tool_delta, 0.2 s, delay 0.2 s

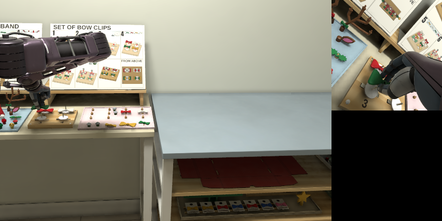R -483 501 1223, 1 99 10, -2 -10 99, 10, tips 13 27 104, 20 50 105, 6 49 105, -8 34 53, -18 33 48. Base. Camera 578, 1 38 92, 100 -3 0

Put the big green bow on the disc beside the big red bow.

R500499505501499500497t500503500i500499500m500499499r500500500l500500500 B500500500
